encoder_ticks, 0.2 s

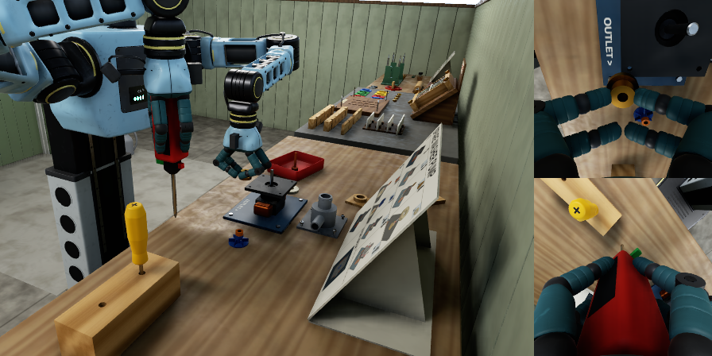R joints 130 70 -106 119 -66 101 95, 379 -270 1122, -1 3 -100, -71 71 3, 17, tips 19 -16 129, 19 17 130, -19 18 130, -19 -17 130. L joints 95 20 -99 109 -88 81 89, 374 -4 951, 0 -1 -100, 100 -1 0, 15, tips 19 15 109, 19 -16 109, -19 -9 105, -19 9 105. Torso joints 710. Base. Camera 761 -772 1326, -36 85 -39, 91 41 5
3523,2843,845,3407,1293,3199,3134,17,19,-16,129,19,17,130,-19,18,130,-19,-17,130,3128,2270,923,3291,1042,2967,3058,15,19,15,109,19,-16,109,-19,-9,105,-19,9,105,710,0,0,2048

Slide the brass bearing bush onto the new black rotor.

3525,2844,846,3407,1294,3201,3134,2,18,13,112,21,-25,99,-19,-25,99,-19,25,98,3150,2335,938,3268,1072,2998,2969,1,19,11,106,19,-8,105,-19,-10,105,-19,9,105,710,0,0,2048
